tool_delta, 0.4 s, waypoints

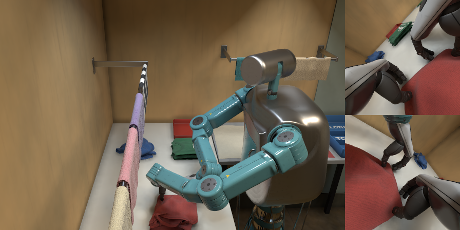R 83 962 1102, 0 100 0, -62 0 78, 36, tips 15 22 124, 21 72 125, 4 73 125. L -43 962 1109, -1 100 0, -4 0 -100, 32, tips 15 -23 124, 21 -70 125, 4 -70 125. Base. Camera 986, 0 45 89, 100 0 0

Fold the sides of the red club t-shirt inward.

R500500503500500500501t500499501i500500500m500499500 L499500503500500500500t500499500i500500500m500500500
